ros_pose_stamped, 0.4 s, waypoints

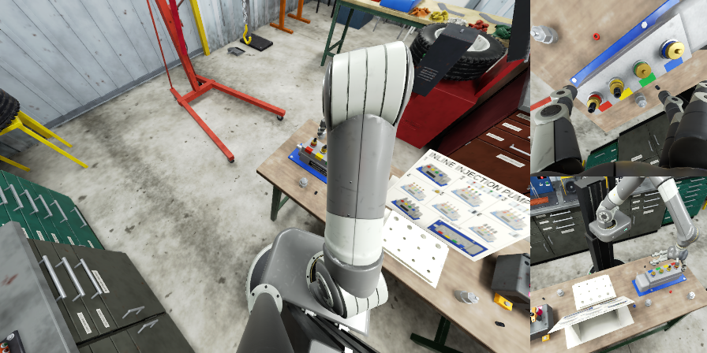R 594 98 180, -4 -2 -100, -86 -51 4, 145, tips 0 -85 177, 30 124 157, 0 83 179, -30 125 157. Base. Camera 2 180 820, 46 17 -87, 35 -94 0
pose: {position: {x: 0.5941, y: 0.0982, z: 0.1796}, orientation: {x: 0.870, y: -0.492, z: -0.011, w: 0.019}}
gripper: {position: 0.1448}
thumb: {thumb_x: 0.0000, thumb_y: -0.0855, thumb_z: 0.1773}
index: {index_x: 0.0303, index_y: 0.1244, index_z: 0.1573}
middle: {middle_x: 0.0000, middle_y: 0.0826, middle_z: 0.1788}
ring: {ring_x: -0.0303, ring_y: 0.1246, ring_z: 0.1571}
base: {forward: 0.0000, left: 0.0000, turn_left: 0.000}

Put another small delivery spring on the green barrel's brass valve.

pose: {position: {x: 0.5909, y: 0.0972, z: 0.1902}, orientation: {x: 0.873, y: -0.488, z: -0.010, w: 0.019}}
gripper: {position: 0.1181}
thumb: {thumb_x: 0.0000, thumb_y: -0.0736, thumb_z: 0.1754}
index: {index_x: 0.0303, index_y: 0.1239, index_z: 0.1578}
middle: {middle_x: 0.0000, middle_y: 0.0656, middle_z: 0.1775}
ring: {ring_x: -0.0303, ring_y: 0.1249, ring_z: 0.1571}
